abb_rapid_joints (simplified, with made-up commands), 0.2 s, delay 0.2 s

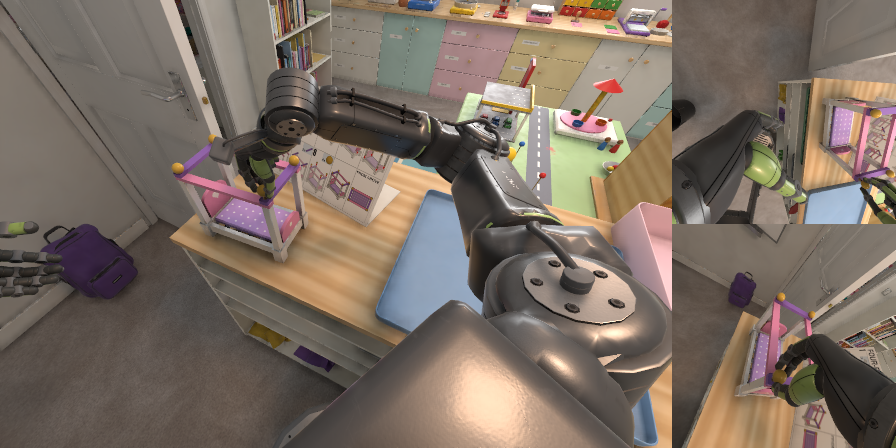R joints 71 49 -58 118 57 -87 48, 491 -178 246, 0 -1 -100, 98 19 0, 16, tips 15 30 125, 24 63 125, 6 59 125, -10 42 58, -22 41 52. L joints -56 137 46 86 147 -56 84, 522 148 289, -19 -90 -40, -38 -31 87, 96, tips 15 12 123, 21 -106 124, 4 -106 125, -13 -107 122, -28 -104 102. Torso joints 445. Base. Head -37 49. Camera 85 -47 610, 52 -39 -76, -61 -80 0
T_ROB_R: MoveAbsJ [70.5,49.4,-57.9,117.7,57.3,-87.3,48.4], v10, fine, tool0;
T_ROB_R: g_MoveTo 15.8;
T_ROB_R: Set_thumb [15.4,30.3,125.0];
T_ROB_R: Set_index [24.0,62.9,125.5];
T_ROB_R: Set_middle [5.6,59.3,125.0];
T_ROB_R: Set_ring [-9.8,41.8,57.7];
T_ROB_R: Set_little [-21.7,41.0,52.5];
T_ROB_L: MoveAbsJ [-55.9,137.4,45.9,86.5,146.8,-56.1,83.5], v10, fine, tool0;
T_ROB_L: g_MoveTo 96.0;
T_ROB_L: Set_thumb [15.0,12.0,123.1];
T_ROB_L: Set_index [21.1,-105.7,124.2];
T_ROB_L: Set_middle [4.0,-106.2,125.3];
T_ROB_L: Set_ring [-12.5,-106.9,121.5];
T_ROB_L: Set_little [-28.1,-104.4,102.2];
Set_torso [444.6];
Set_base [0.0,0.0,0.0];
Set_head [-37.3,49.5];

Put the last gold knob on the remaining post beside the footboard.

T_ROB_R: MoveAbsJ [69.7,49.4,-58.2,117.8,56.5,-86.6,48.5], v30, fine, tool0;
T_ROB_R: g_MoveTo 0.7;
T_ROB_R: Set_thumb [15.9,38.4,123.1];
T_ROB_R: Set_index [23.3,58.9,124.4];
T_ROB_R: Set_middle [5.6,56.7,123.9];
T_ROB_R: Set_ring [-9.9,41.2,58.2];
T_ROB_R: Set_little [-21.4,41.0,52.5];
Set_base [-0.1,0.0,0.0];
